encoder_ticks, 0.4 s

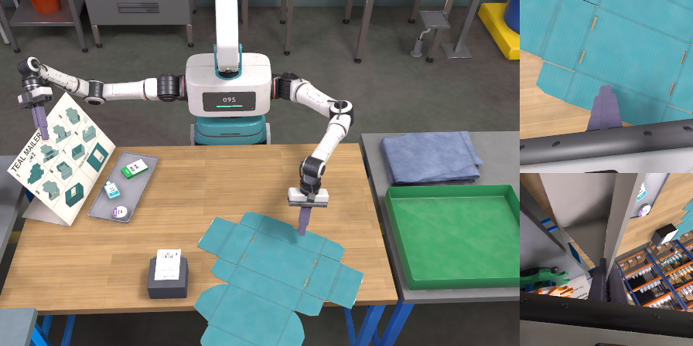R joints 143 105 -83 76 -84 106 3, 322 -663 238, 74 19 -65, 22 84 50, 3. L joints 105 35 -103 67 -81 74 -148, 647 241 68, 29 -10 -95, 0 -99 10, 0. Torso joints 211. Base. Camera 1663 7 1491, -67 5 -74, 5 100 2
3672,3248,1107,2909,1091,3250,2084,3,3248,2449,880,2815,1129,2894,370,0,211,0,0,2048

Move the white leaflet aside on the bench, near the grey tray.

3671,3250,1105,2908,1095,3248,2087,3,3235,2440,881,2799,1127,2882,363,0,211,0,0,2048
